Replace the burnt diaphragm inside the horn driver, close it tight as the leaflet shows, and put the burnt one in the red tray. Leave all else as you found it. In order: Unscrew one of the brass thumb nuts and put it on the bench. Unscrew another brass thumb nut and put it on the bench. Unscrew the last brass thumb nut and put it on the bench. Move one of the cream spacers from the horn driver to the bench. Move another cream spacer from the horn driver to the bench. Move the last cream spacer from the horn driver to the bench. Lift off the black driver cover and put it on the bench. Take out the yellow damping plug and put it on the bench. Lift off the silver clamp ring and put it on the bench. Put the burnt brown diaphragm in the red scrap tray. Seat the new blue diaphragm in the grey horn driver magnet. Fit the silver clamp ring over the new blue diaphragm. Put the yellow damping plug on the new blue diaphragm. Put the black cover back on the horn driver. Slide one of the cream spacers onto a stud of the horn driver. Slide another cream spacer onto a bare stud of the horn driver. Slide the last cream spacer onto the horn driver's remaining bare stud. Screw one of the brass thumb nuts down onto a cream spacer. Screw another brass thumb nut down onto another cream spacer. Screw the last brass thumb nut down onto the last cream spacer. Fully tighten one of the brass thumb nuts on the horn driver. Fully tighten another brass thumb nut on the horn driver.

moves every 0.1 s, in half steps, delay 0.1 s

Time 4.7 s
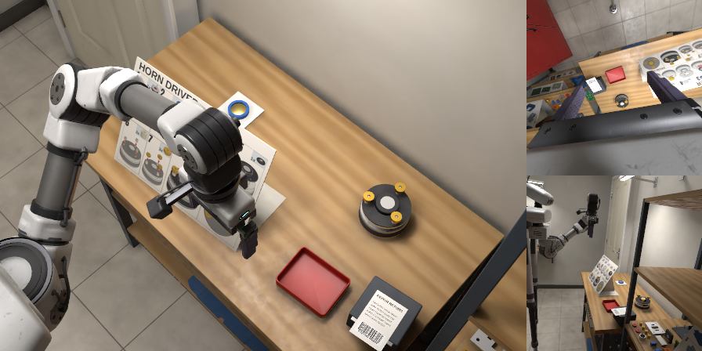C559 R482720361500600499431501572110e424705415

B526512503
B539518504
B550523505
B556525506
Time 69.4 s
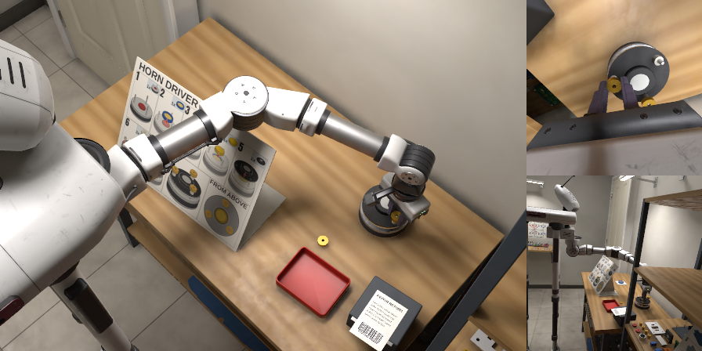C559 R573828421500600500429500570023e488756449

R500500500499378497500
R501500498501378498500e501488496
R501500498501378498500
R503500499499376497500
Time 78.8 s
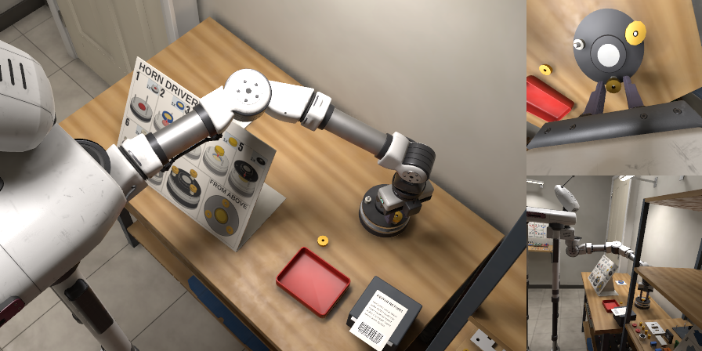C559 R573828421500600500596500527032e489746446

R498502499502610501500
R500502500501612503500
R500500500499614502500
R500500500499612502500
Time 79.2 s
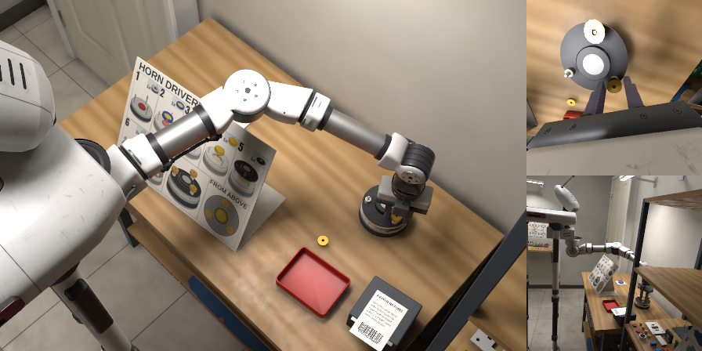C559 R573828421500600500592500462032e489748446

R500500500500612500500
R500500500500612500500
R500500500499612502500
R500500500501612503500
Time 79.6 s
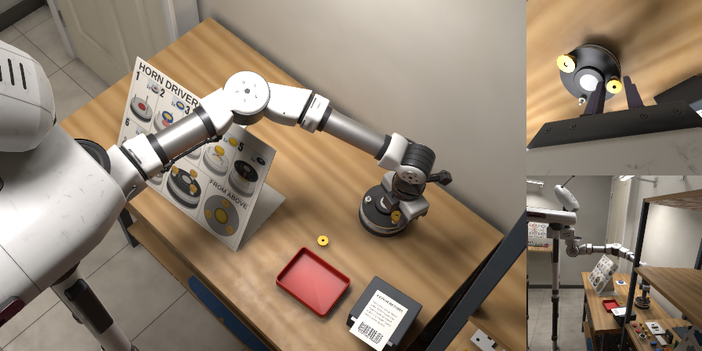C559 R573828421500600500538500407032e489751448

R501500498500612500500
R500500500500612500500
R499502502499612502500
R501500498499614502500
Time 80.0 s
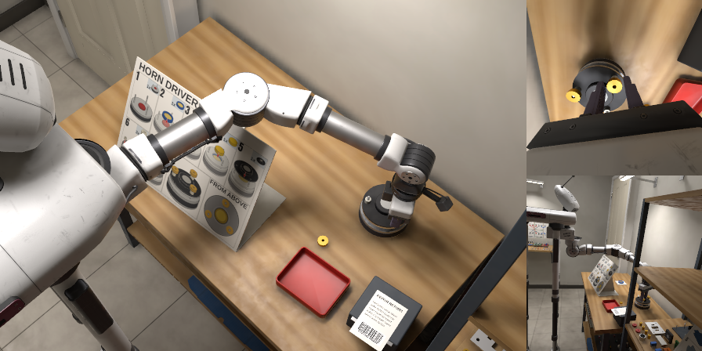C559 R573828421500600500462500408032e488752448

R501500498500614500500
R500500500502588501488
R500500500502546501500
R500500500500514500500
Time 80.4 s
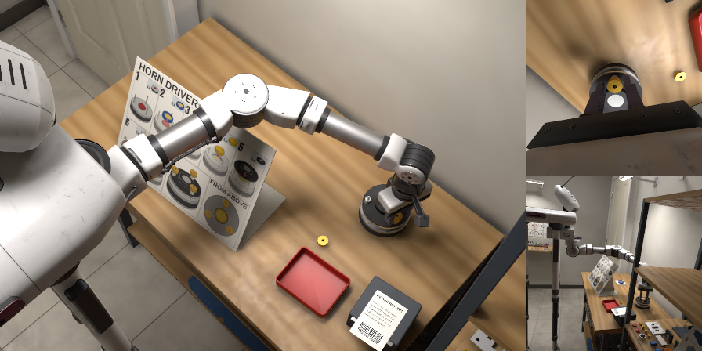C559 R573828421500600500409500458032e488754449

hold
R502500501500474500500
R502500501500426500500e504488493
R500500500501390498500
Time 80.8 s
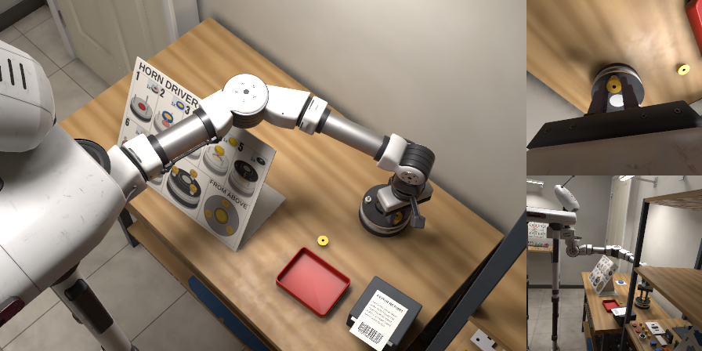C559 R573828421500600500412500453023e488753448

R500500500499376497500
R502500501499374497500
R502500501501374498500
R502500501501374498500
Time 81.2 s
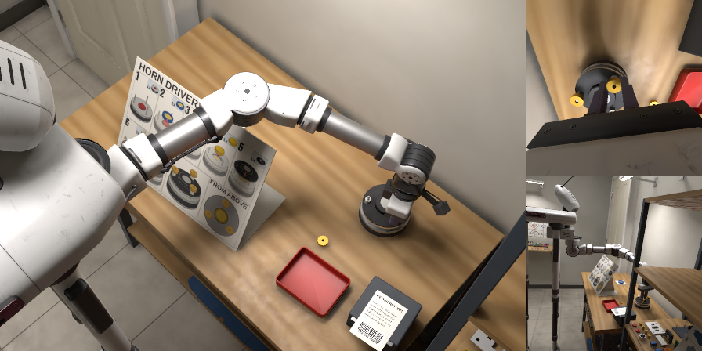C559 R573828421500600500477500403023e489751447

R502500501501374498500
R502500501501376498500
R502500501501376498500
R500500500501376498500
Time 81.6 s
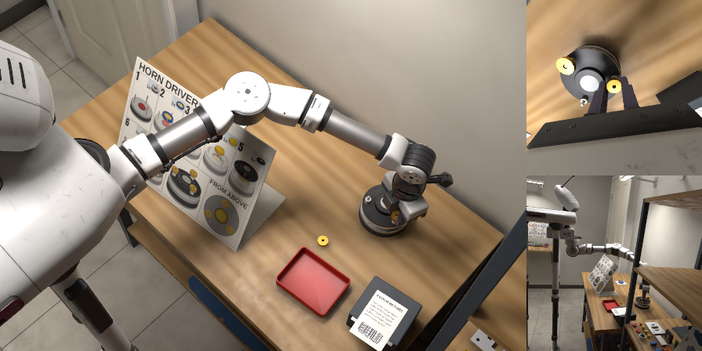C559 R573828421499600500560500420023e489749447

R500500500501374498500
R500498500501400498500
R500496500501448498500
hold
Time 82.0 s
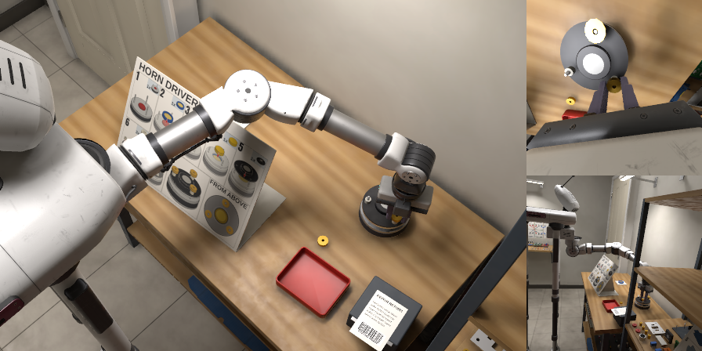C559 R573828421500600500599500483023e489747446

R500498500500498500500
hold
R500500500
hold
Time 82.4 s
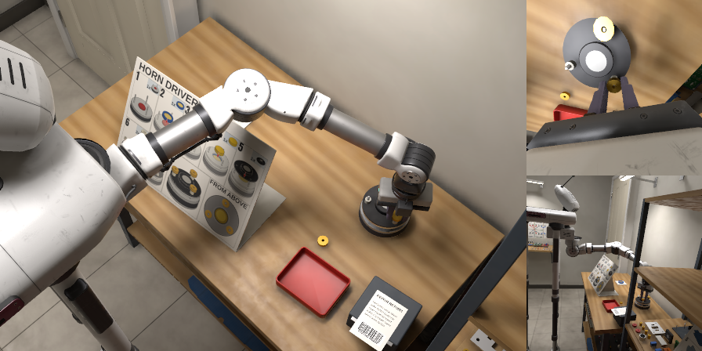C559 R573827421500600500599500486023e489747446

R500496500
R500486500
R501476498500502500500
R502474486500512500500
R504480470500524500500
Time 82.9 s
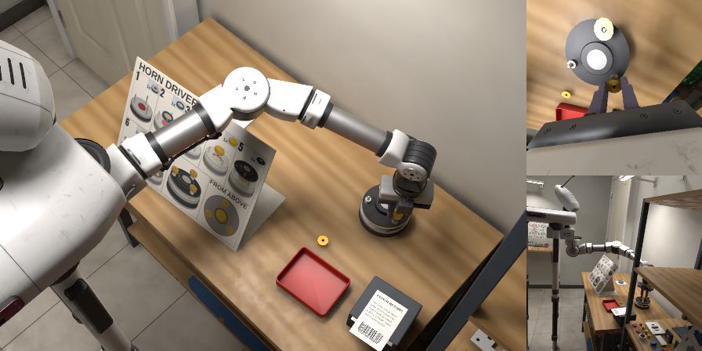C559 R573824420500600500599500483023e489745446

R508504444500542500500
R511532428500556500500
R512562424499568502500
R511578434499570502500
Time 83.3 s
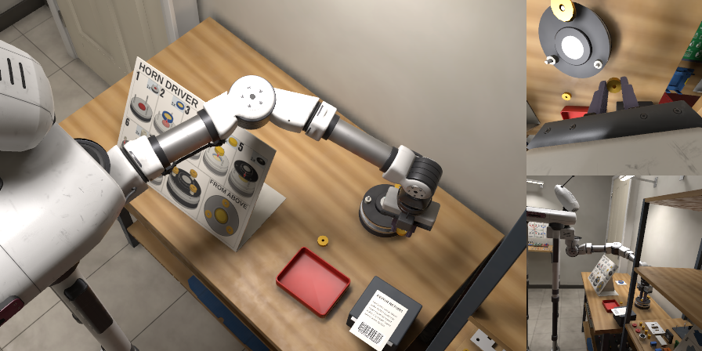C559 R575829407500600500586500449023e493749440

R508586450500564500500
R505584466501552498500
R504568482501534498500
R502546492500516500500
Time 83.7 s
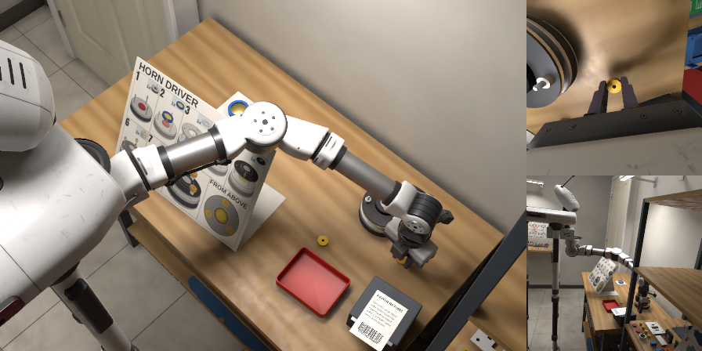C559 R576845399500600500561500421023e497760434

R501522498500506500500
R498508499
hold
hold
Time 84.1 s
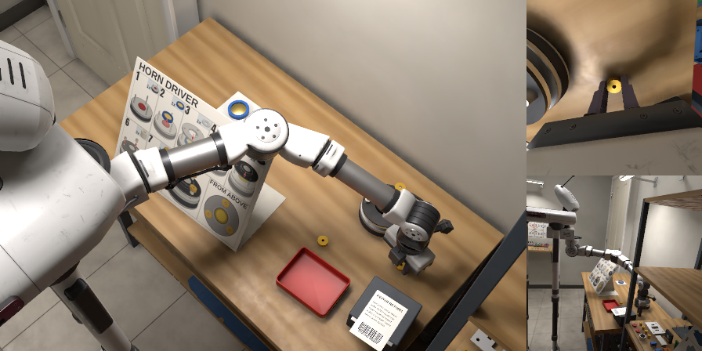C559 R576848399500600500559500419023e497761433

hold
R500502500500500500512
hold
hold
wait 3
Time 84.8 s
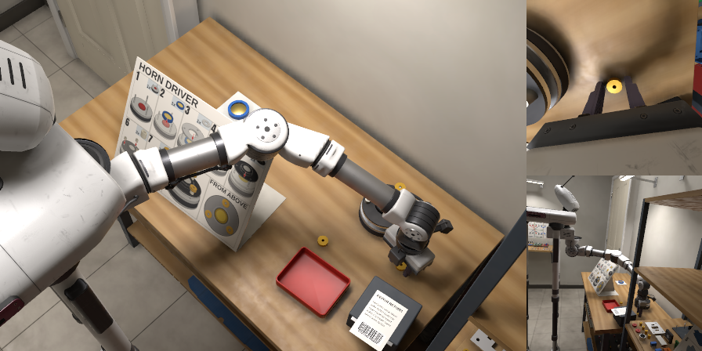C559 R576848399500600500559500419035e497762433

R500488500500504500500
R500470500500514500500
R501448504500544500500
R501432511502584501500
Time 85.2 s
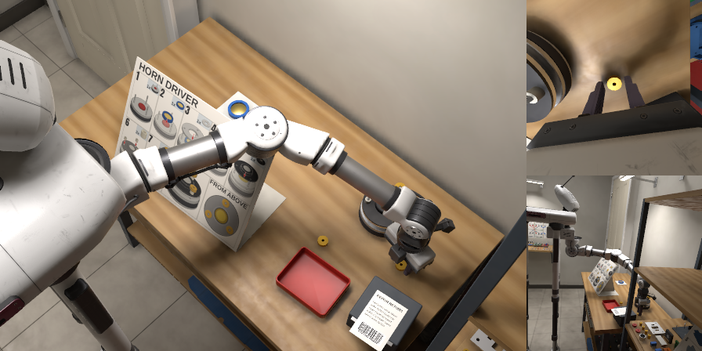C559 R576845399500600500554500416035e497760434

R501422523501614503500
R500422538501624503500
R502430553499626502500
R502442566499628502500
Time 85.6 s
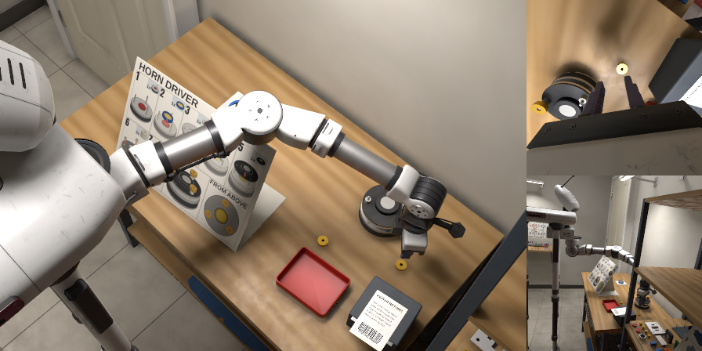C559 R576829405500600500479500402035e495753438

R500454576501628503500
R500466582501628503500
R502478585501628503500
R501490587499628502500
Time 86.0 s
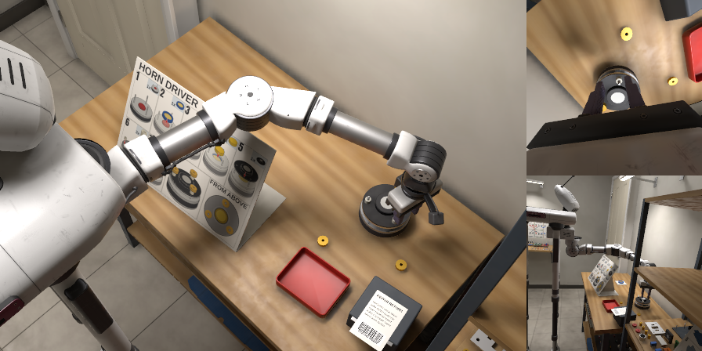C559 R576820422500600500406500465035e490751446

R501502587499626502500
R501514580501626503500
R501524561501628503500
R501530536501628503500
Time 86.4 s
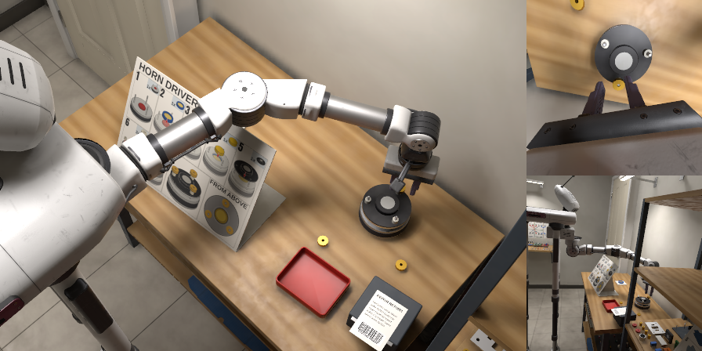C559 R577822438500600500414500550035e488755450

R501522517500600500500
R500512506500552500500
R501502503500516500500
hold
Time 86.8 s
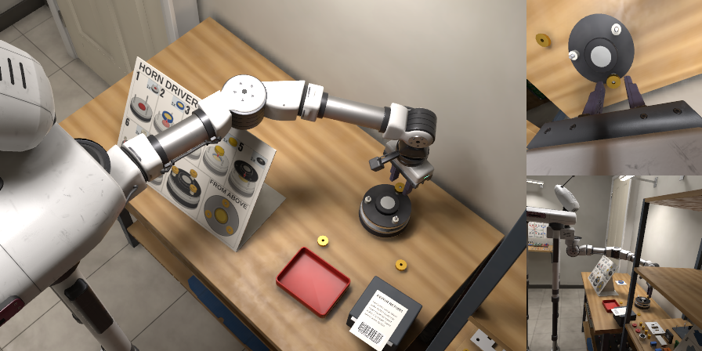C559 R577825440500600500444500583035e487757450

hold
R501508498
R503516499
R503520499
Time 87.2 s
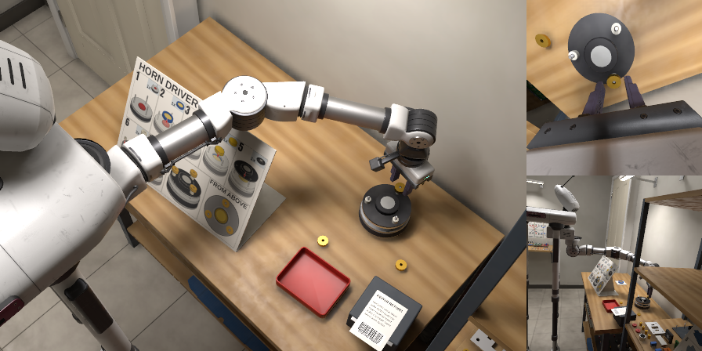C559 R577826440500600500445500583035e488757450

R500516500500500500476
R500510500
hold
hold
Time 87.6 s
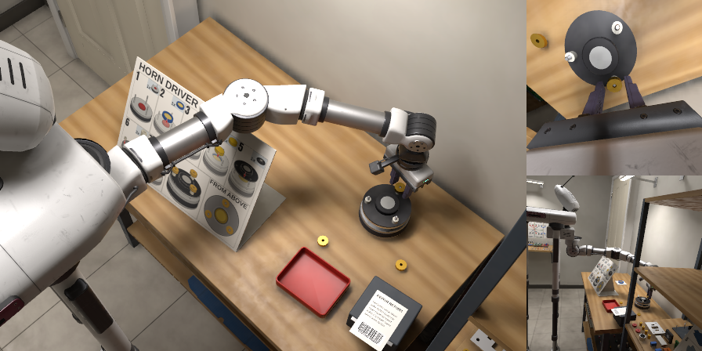C559 R577829440500600500445500583026e488759449

hold
hold
R501500498500496500500
R501500498501482498500
R501500498501464498500
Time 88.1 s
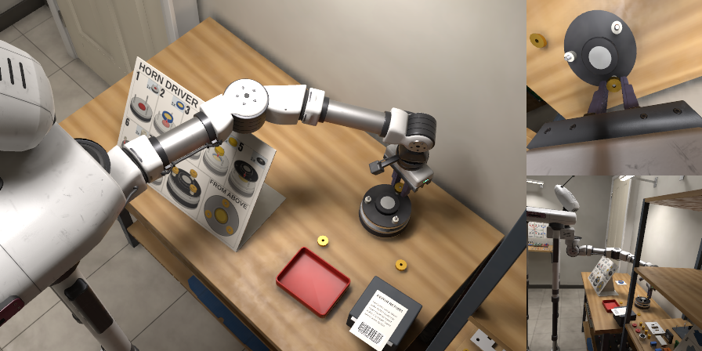C559 R577829440500600500443500582023e488759449

R501500498500442500500
R501500498498426499500
R501500498499408497500
R501500498501394498506
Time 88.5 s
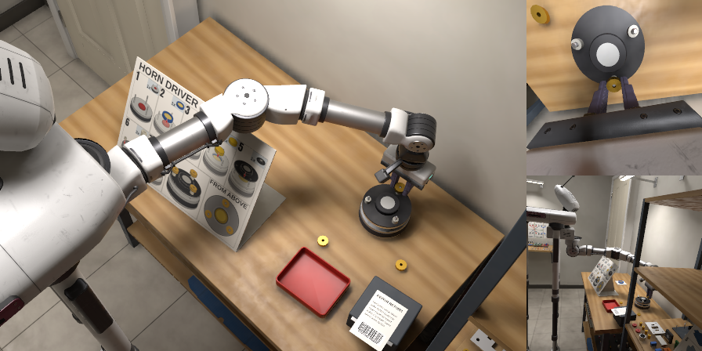C559 R577829440500600500415500553023e488758449

R501500498501384498500
R501500498499380497500
R501500498499378496500
R503500499499376497500e501490498
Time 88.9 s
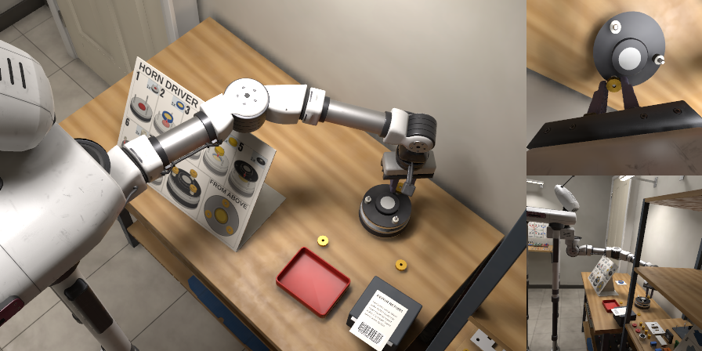C559 R577829440499600500401500485024e488758449

R502500501501376498500
R502500501501376498500
R502500501501376498500
R502500501501376498500
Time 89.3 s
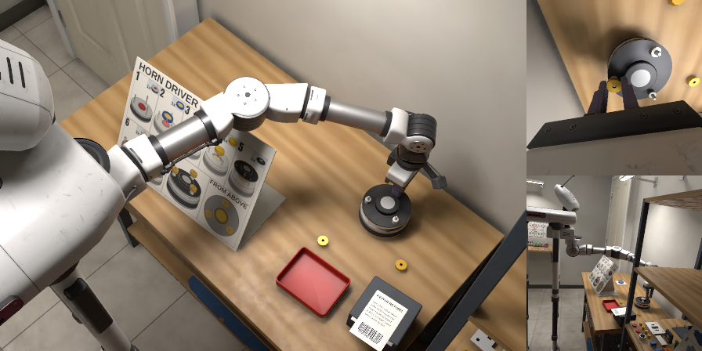C559 R577829440499600500456500410023e489756448

R502500501501376498500
R502500501501376496500
R500500500501376496500
R500500500501376498500
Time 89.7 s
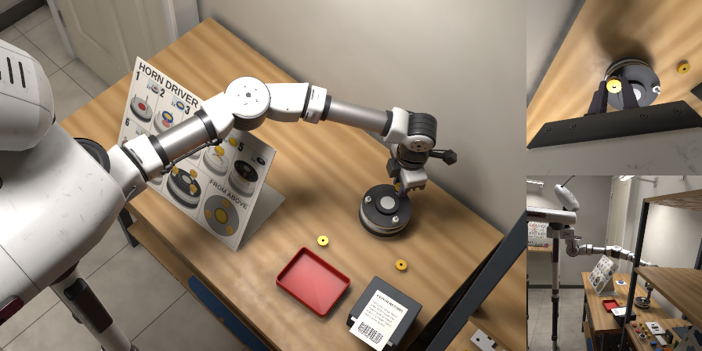C559 R577829440500600500540500408023e488755448

R500500500501376498500
R502500501501376498500
R502500501499376497500
R502500501499376497500e501486496
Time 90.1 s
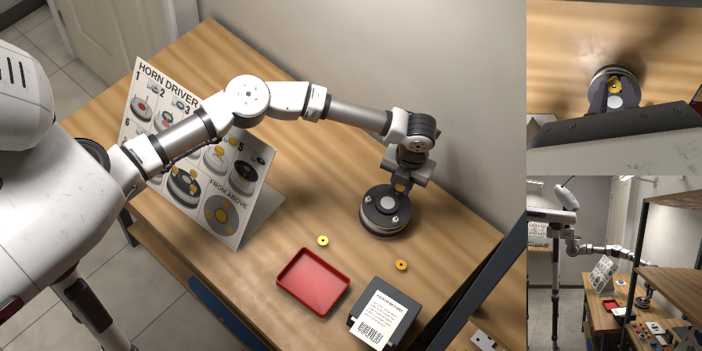C559 R577829440499600500596501471023e489753448

R502500501501376498500
R502500501501384498500
R502500501501424498500
R502500501501468498500
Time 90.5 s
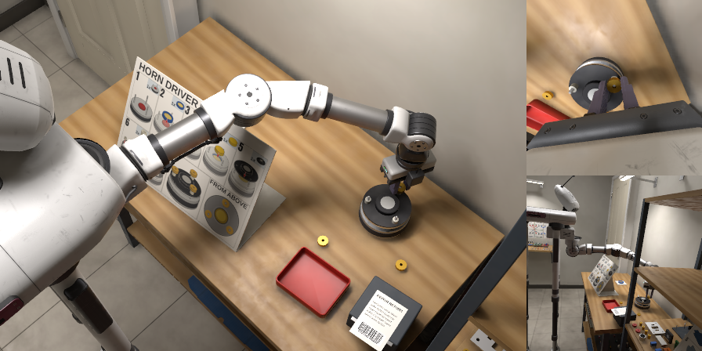C559 R577829440499600499586501550023e489751447

hold
hold
R502500501501500498510
hold
hold
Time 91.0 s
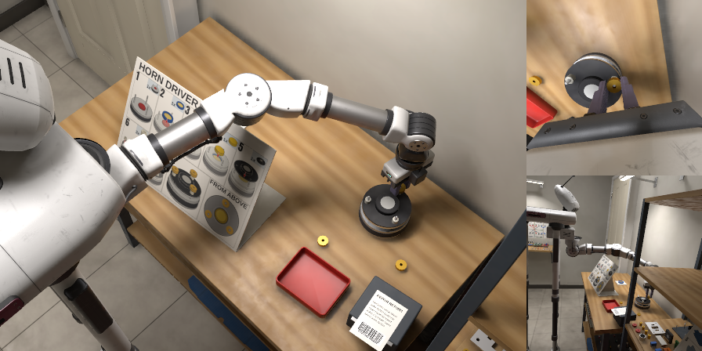C559 R577829440500600499583501556023e489751447

hold
hold
hold
R500500500500508500500
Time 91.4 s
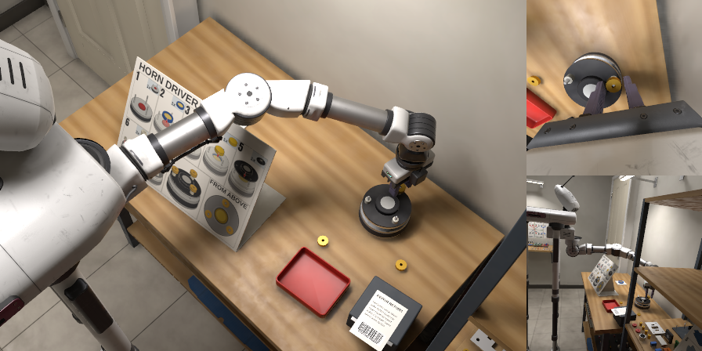C559 R577829440500600500583500556033e489751447

R500500500499548502500
R500500500501592503500
R500500500502618501500
R498500499500622500500
